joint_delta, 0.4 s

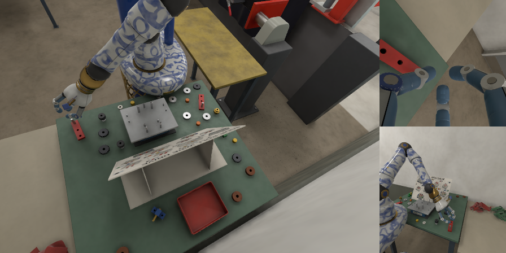R joints -8 44 -66 140 -25 -11 142, 232 -397 99, -8 -69 -72, -90 -26 34, 21, tips 0 -19 147, 16 9 147, -16 9 147. Torso joints 575. Base. Camera 782 -200 725, -42 31 -85, 42 90 12

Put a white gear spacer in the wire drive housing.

R500499499500499500499501t500500500i500500500m500500500 B473499500
